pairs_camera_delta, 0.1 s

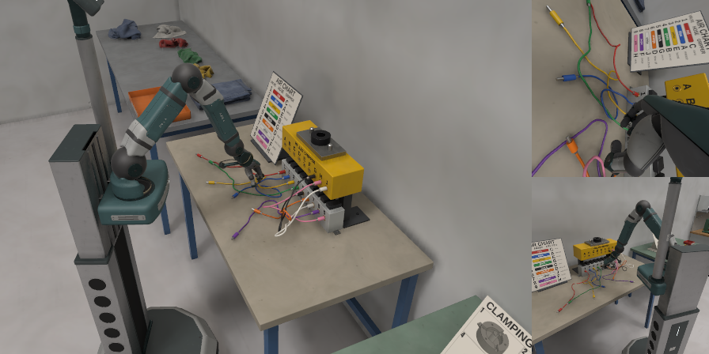R -30 34 1947, 32 91 26, 34 -37 87, 15, tips 17 26 106, 18 69 107, 6 43 74. Base. Camera 2060, -1 -83 -56

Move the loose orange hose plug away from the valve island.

position x=-4 y=+44 z=+2 rotation rx=+3.1 ry=+5.2 rz=+4.4 grip=-1 thumb thumb_x=+1 thumb_y=-1 thumb_z=+0 index index_x=+0 index_y=+1 index_z=+0 middle middle_x=+0 middle_y=+1 middle_z=-1 | base forward=+0 left=+0 turn_left=+0.0
